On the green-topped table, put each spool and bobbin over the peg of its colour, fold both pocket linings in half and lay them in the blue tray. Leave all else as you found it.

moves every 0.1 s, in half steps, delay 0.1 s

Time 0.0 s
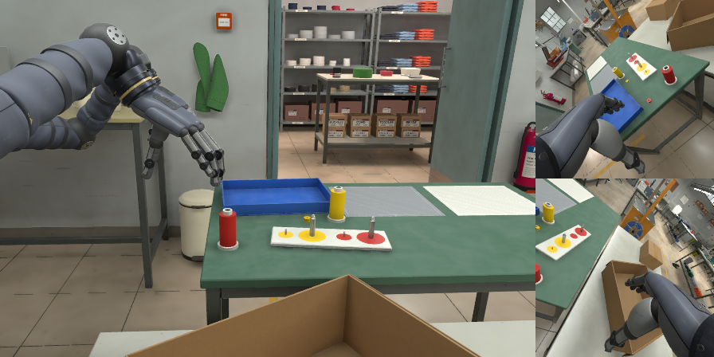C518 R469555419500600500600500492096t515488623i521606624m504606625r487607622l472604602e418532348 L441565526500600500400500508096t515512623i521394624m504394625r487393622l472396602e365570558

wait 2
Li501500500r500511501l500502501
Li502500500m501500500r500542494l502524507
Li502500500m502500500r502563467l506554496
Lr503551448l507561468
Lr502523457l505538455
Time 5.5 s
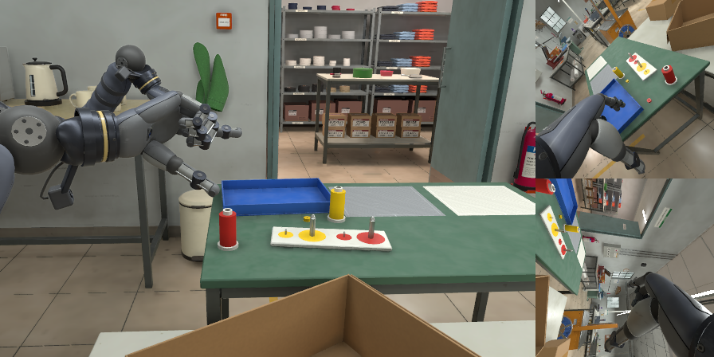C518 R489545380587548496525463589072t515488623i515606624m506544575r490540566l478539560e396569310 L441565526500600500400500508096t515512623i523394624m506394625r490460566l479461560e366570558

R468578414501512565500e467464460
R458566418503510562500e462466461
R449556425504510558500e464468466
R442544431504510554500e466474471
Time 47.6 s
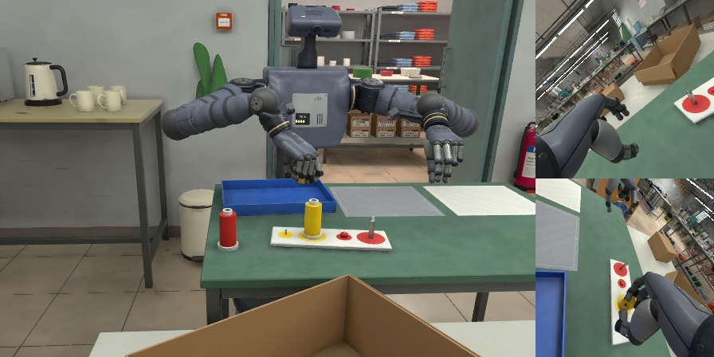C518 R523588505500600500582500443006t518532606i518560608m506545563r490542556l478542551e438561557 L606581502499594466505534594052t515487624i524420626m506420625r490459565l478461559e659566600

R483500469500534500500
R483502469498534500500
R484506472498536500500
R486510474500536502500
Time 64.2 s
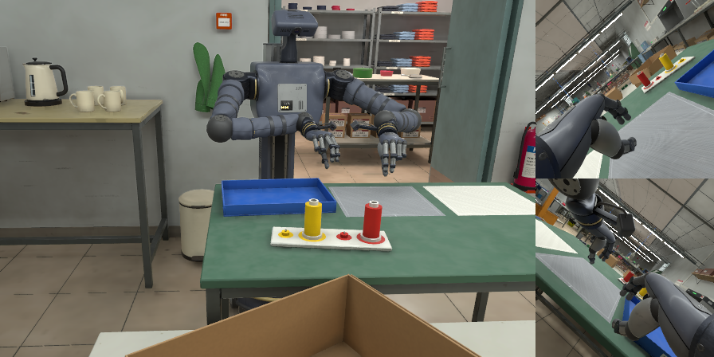C518 R553601601518577438524436427044t515518624i524576625m506577625r490541566l479539560e462580619 L591599564496584446507554584029t515476624i524432625m506431625r490459565l479461559e639581678

R487528538484512492500 L481524476491504501500i500499500
R495516521491506497500 L491510489496502501500t500502500l500500501
Lm500499500
Lt500501500
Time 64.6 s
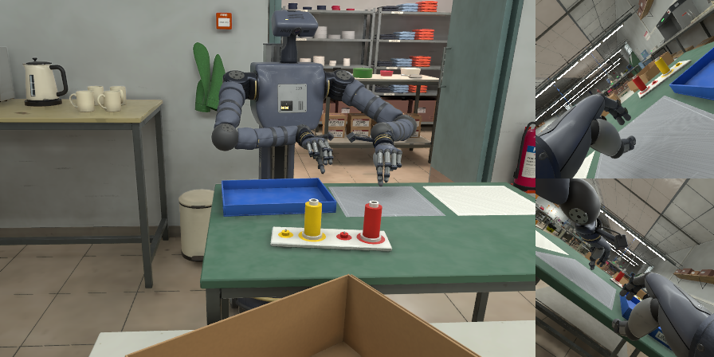C518 R551605606518570431517429432044t515518624i524576625m506577625r490541566l479539560e465586622 L589602561494582443508557582029t515475624i524431625m506431625r490459566l479461560e636584676

hold
L500502500
R500504500 L501514503
R499510502498500499500 L503526503
R499518502496500499500 L505532504
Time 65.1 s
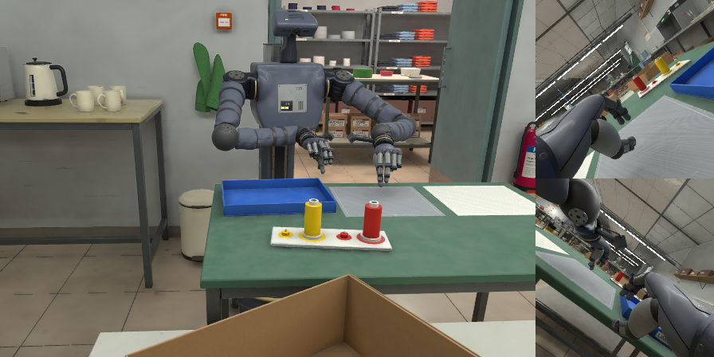C518 R551606606518570431517429432044t515518624i524576625m506577625r490541566l479539560e465586622 L589604561494582443508557582030t515476624i524431625m506431625r490459566l479461560e636586677

R499524502494500500500 L505532504
R499530504494500500500 L501528503
R499534504494500498500e502512507 L499520504
R499530504494500498500 L499512516
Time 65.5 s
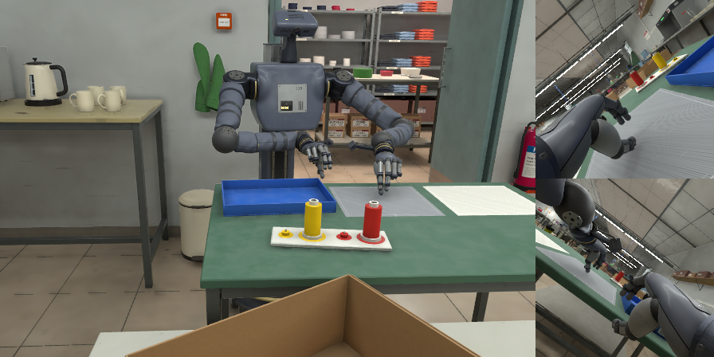C518 R551611606518567428517426435044t515518624i524576625m506577625r490541566l479539560e465589623 L589611562494582443508557582030t515476624i524431625m506431625r490459566l479461560e635589679

R499524504494500498500 L498504531
R501518503496500499500 L496504541
R502512501498500499500 L498502544t500503501e517504529
R500506500 L498502544t500504501e519502530
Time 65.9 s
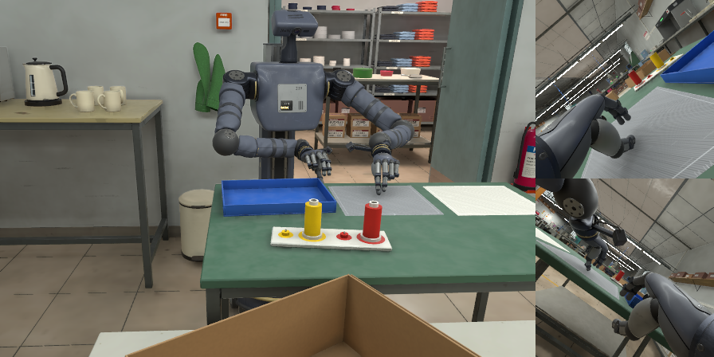C518 R551616607519565426516424437044t515518624i524576625m506577625r490541566l479539560e465591625 L589611568494582443508558581027t515473624i524431625m506431625r490459566l479461560e638591685

L498500544t500505501e517502531
L497502539t500506501e514502528
L498502531
L499502516t500506501
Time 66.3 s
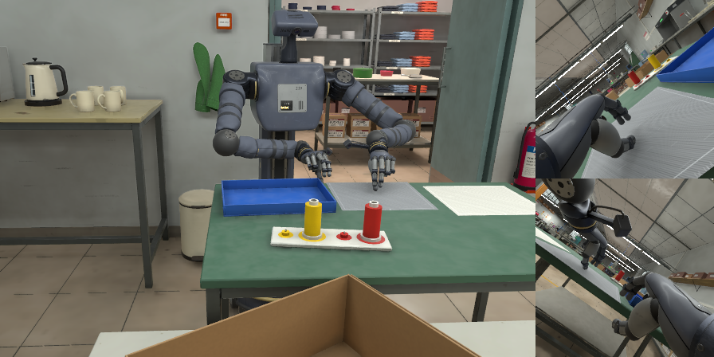C518 R551617607519564426516424438044t515518624i524576625m506577625r490541566l479539560e465591625 L588611577494582443508558581027t515473624i524431625m506431625r490459566l479461560e641591691

Lt500507501
hold
Lt500507501
L499504502t500508501
L499504510
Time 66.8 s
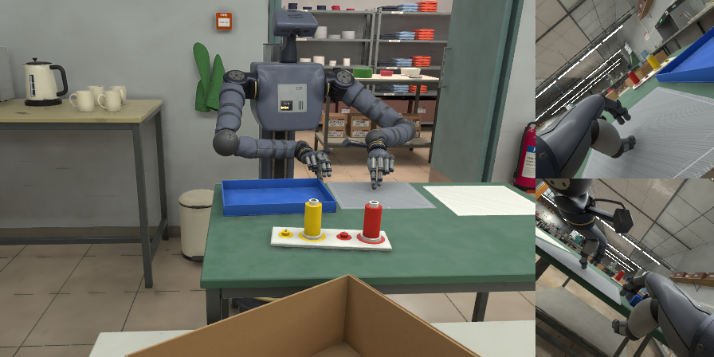C518 R551617607519565426516424437044t515518624i524576625m506577625r490541566l479539560e465591625 L588611579494582443508558581028t515474624i524431625m506431625r490459566l479461560e641591691

L499502516
L500502513t500509501
hold
L502504501t500509501
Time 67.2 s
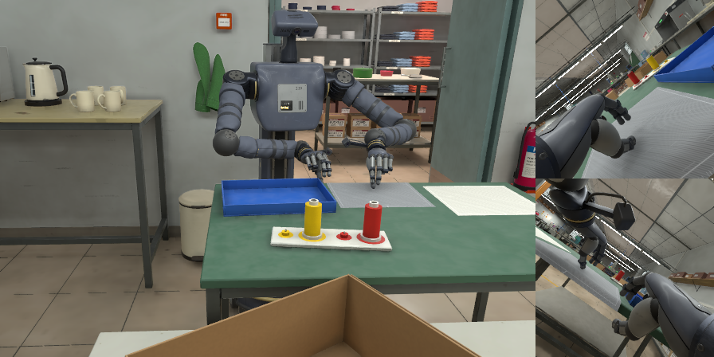C518 R551617607519564426516424437044t515518624i524576625m506577625r490541566l479539560e465591625 L588611581494582443508558581029t515475624i524431625m506431625r490459566l479461560e642592693

hold
L500504500
Rt500499500i500501500 L500502500
R504502499 L500486500t499510501
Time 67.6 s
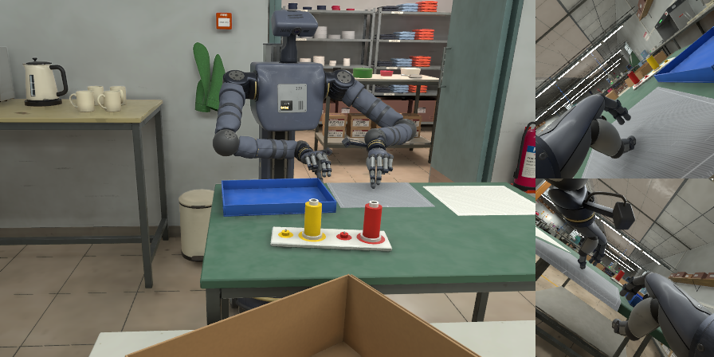C518 R551617607519564426516424437044t515517624i524576625m506577625r490541566l479539560e465591625 L588611581494582443508558581029t515475624i524431625m506431625r490459566l479461560e642591693

R509504499 L501470503t499514501i500496500m500496500
R516506497 L509464511496500499500t500512500i500492500m500492500
R519506494 L519470524494500500500t500502499
R521506495 L539484547489500502500t501497499
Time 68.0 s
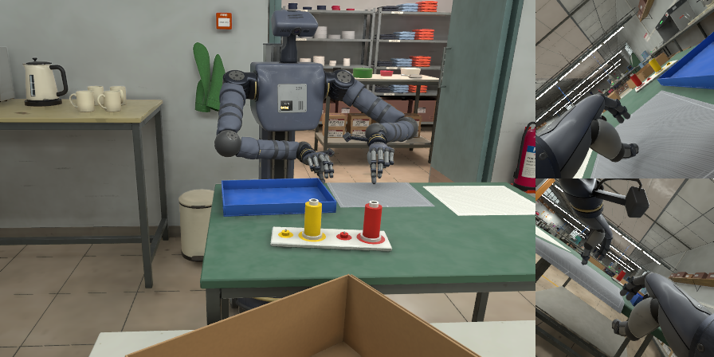C518 R554618606519565426516424437045t515517624i524577625m506577625r490541566l479539560e468592625 L590605584494581441508559580050t515489625i524424625m506424625r490459566l479461560e644589695

R520506496 L556498570484500503500t500495500
R515506499 L563504581482500502500t500497500
R509504499 L563504581482500502500e527480613
L560508578483500500500
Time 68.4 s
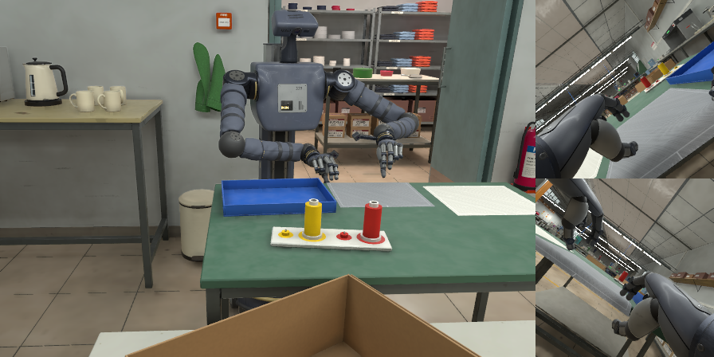C518 R557619605519565426516424437045t515517624i524577625m506577625r490541566l479539560e470593626 L603604599493573432507569572046t515484625i524423625m506423625r490459566l479461560e651586718

R501500498 L556514570485500501500e505488603
L546538545487500502500e481526578
L533562520491500501500e456566553
L522568503496500501500e447578532
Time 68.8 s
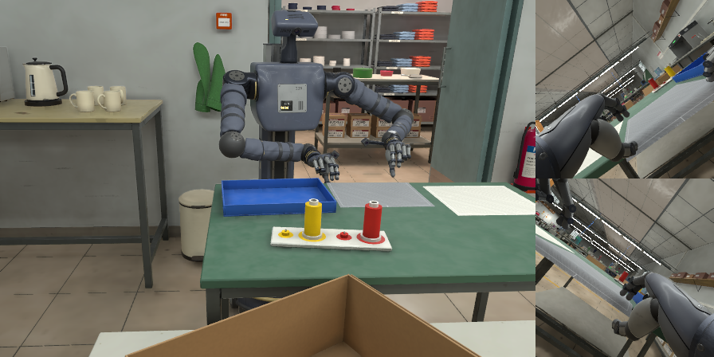C518 R557619605519565426516424437045t515517624i524577625m506577625r490541566l479539560e470593626 L613611610492566425507576565046t515484624i524423625m506423625r490459566l479461560e648591735

L514556496496500501500e451566519
L508532496e470540509
L503512499
hold
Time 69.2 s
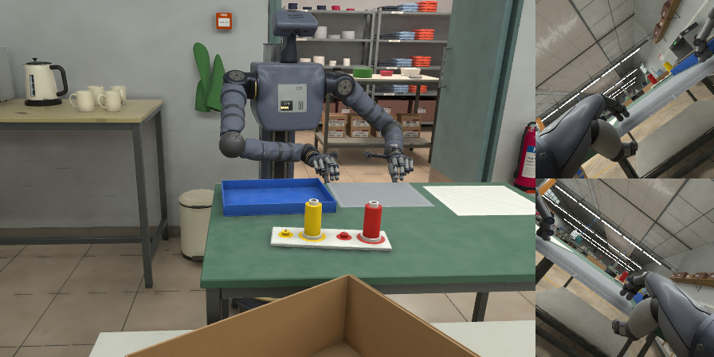C518 R557619605519565426516424437045t515517624i524577625m506577625r490541566l479539560e470593626 L615619609492564424507577564046t515484624i524423625m506423625r490459566l479461560e641601738

hold
R501500490 L499498489
R501500479e498488493 L501498479
R501500473 L503500473
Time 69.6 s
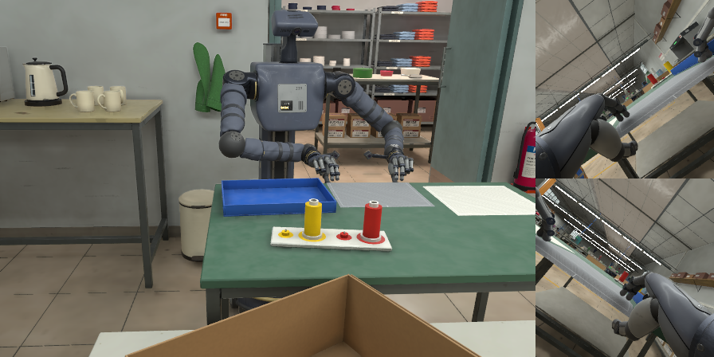C518 R557619603519564426516424438045t515517624i524577625m506577625r490541566l479539560e470592625 L615619607492564424507577564046t515484624i524423625m506423625r490459566l479461560e641600736

R502500471 L502500471
R503500473 L501500473
R502498477t500502500i500497500m500498500 L501498479t500497500i500503500m500503500
R499492489t500504500i500498500m500499500 L501492490t500495500i500502500m500502500r500500499l500500499
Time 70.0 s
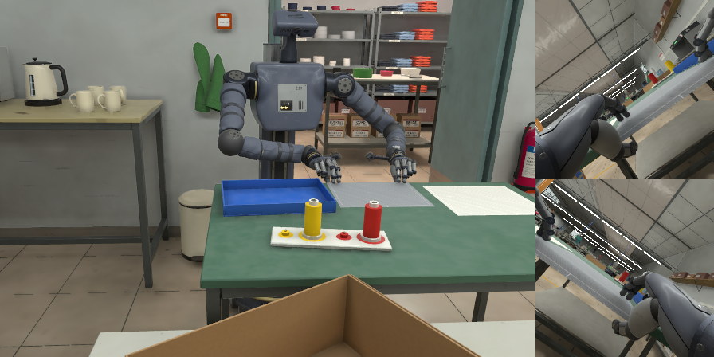C518 R558619597519565426516424437044t515517624i524577625m506576625r490541566l479539560e469591624 L615619601492564424507577564045t515483624i524423625m506423625r490459566l479461560e642601730

R498486499t500503500i500497500m500498500 L500486500t500497500i500503500m500503500r500501500l500500499
R498480506i500499500 L499482504t500498500
R498480506t500506500i500497500m500497500r500500498l500500498 L501480504t500494499i500504499m500504499r500500498l500500499
R499482504t500504500i500495500m500496500r500499500l501500500e502488494 L501480504t500495500i500505500m500505500r500499500l500500501
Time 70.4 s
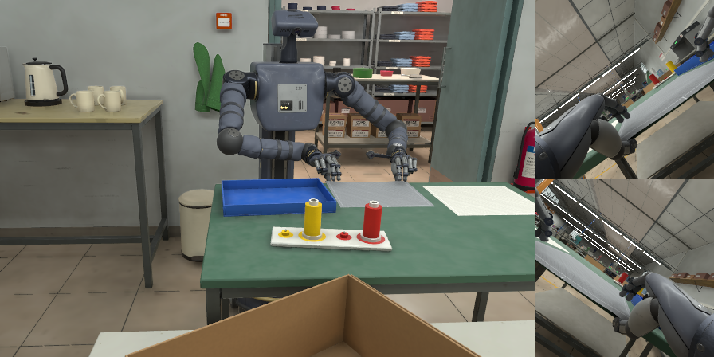C518 R557615597519564426516424437038t515521624i524574625m506574625r490541566l478539559e469590624 L615616602492564424507577564037t515479624i524427625m506427625r490460566l479461559e644597730

R499484504t500504500m500496500 L501484504t500498500i500501500m500501500
R501488504t500503500i500495500m500496500r500500501l500500501 L501490504t500495499i500503500m500502500r500500499l501500500
R499494504t500503500i500495500m500496500 L501494504t500496500i500504500m500505500r500501500l501500500
R499500504t500503500i500495500m500496500 L501498504m500504500
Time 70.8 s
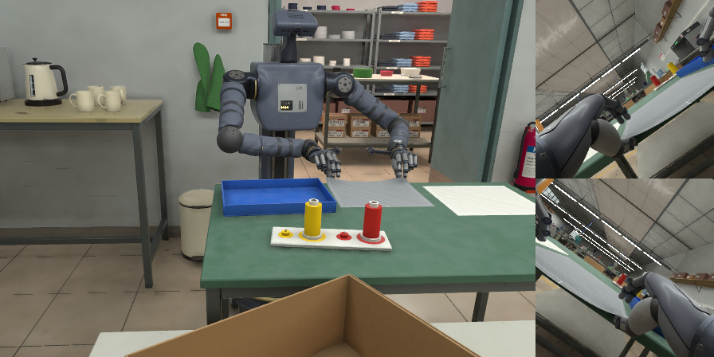C518 R557613598519565426516424437027t515526624i524567625m506569625r490540566l478539560e469588623 L615613602492564424507577564027t515473624i524431625m506431625r490460565l479461559e646595730

R499504504t500504500i500495500m500496500 L499502504t500498500i500504500m500504500r500500501
R499504504t500504500i500495500m500496500 L499504504t500497500i500504500m500505500
R499504504t500504500i500495500m500496500 L501504504t500497500i500504500
R499506504t500504500i500496500m500496500 L501506504t500497500i500504500m500505500
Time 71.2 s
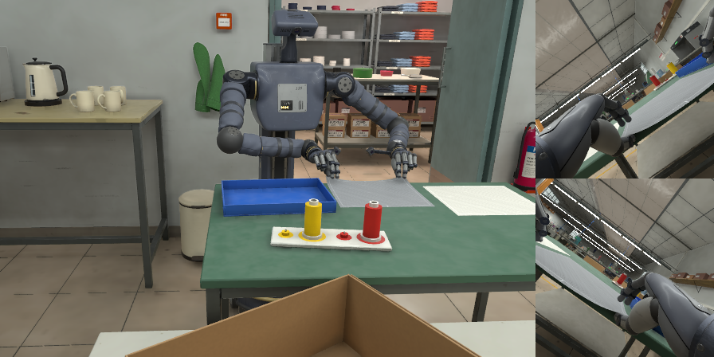C518 R557614599519564426516424437017t515530624i524561625m506564625r490540566l478539560e469589623 L616614603492564424507577564018t515470624i524436625m506437625r490460566l479461559e645596731

R499506504t500504500i500495500m500496500 L501506504t500497500i500505500m500505500
R499504504t500504500i500496500m500496500 L501504504t500497500m500505500
R500504506t500504500i500495500m500496500 L501504504t499497500i500505500m500505500
R501504504t500504500i500494500m500496500 Lt499497500i500505500m500505500
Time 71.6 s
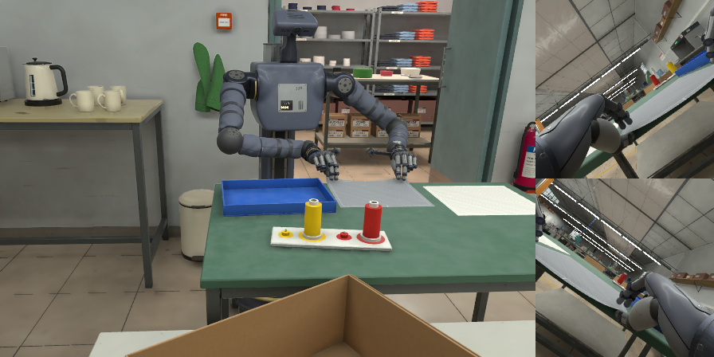C518 R557615600519564426516424437007t515535624i524556626m506559625r490540566l478539560e469589624 L616615604492564424507577564009t515466624i524441625m506443625r490460566l479461559e644597733

R499502502t500504500i500494500m500496500 L499502502t500496500i500505500m500505500
Rt500504500i500494499m500496500 L500500500t500496500i500505500m500505500
R497496501t499504500i499494498m500496500 L498496499t500496500i500505500m500505500
Rt499504500m500496500 Lt500496500i500505500m500505500
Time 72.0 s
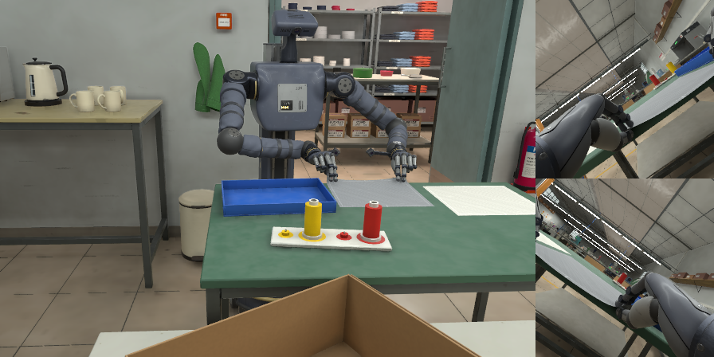C518 R557615600519565426516424437000t515538625i524550625m506554625r490540566l478539560e469590624 L616615604492564424507577564000t515462624i524447626m506449625r490460566l479461559e644597733

R500498500t500506500m500496500 Lt500496500i500506499m500505500
Rt501507499m500495500 Lt500495500
Rt501508499m500495500 Lt500494500
Rt501506498i499499500m500498499 Lt500494499i499503499
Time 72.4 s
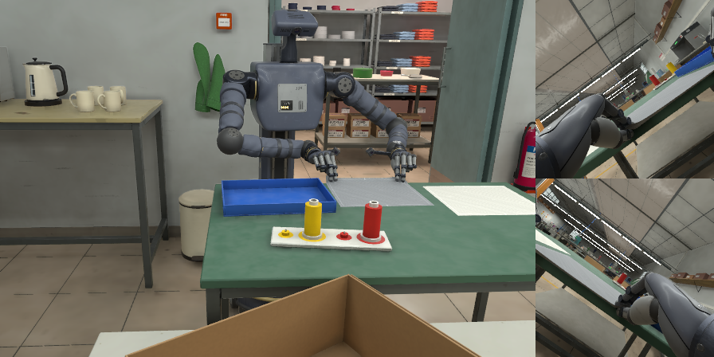C518 R557615600519564426516424437000t514539626i524549625m506551627r490540566l478539560e469590624 L615615604492564424507577564000t515461626i525451625m506451627r490460566l479461559e645596733

Rt502512496i498496499m500496497r500500498l501500498 Lt501491497i498505498m499506497r500500499l500500499
Rt502517494i497493497m500493495r500500497 Lt501486494i497507497m499508495r500500497l500500497
Rt502517494i498492497r500500497l501501497 Lt501483494i496508497m499509495
Rt502517494r500500497 Lr500500497l501500497
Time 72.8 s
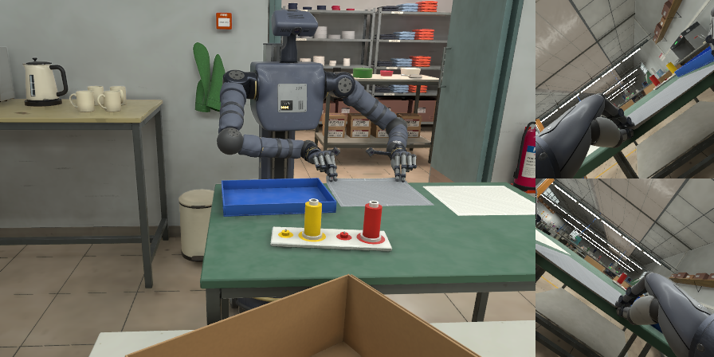C518 R557615600519565426516424437000t514541625i524550626m507551626r490540563l479539557e469590624 L615615604492564424507577564000t515460625i524451625m506451626r490460564l479461557e645596733

Rr500500497l501500498 Li497508497r500500497l501499497
Rr500500497l500500498 Lr500500497
Rr500500497l500500498 Lr500500497l500500498
Rl500500498 Lr500500497l500500498
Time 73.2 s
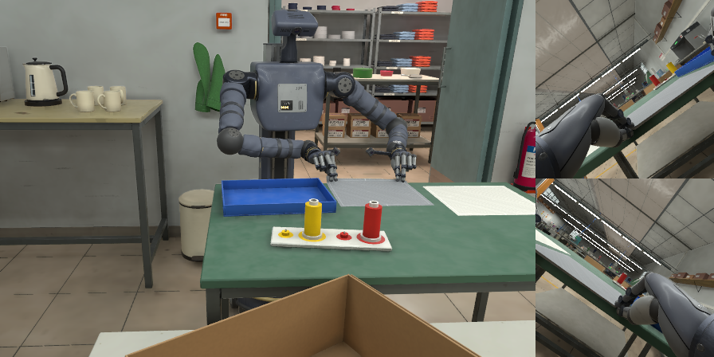C518 R557615600519565426516424437000t515541625i525549625m508551626r490540560l479540555e469590624 L616615604492564424507577564000t515460625i524452625m506451626r491460560l479460554e645596733

R500496500r500501497l500501498 L500496500l500500498
R499482496504500501500l500501498 L499482496504500499500r499499498l500499498
R500466487508500503500l500501498e496476486 L499466489509500499500
R502450477514500503500r500501499e494464481 L502448477515500499500l500499499
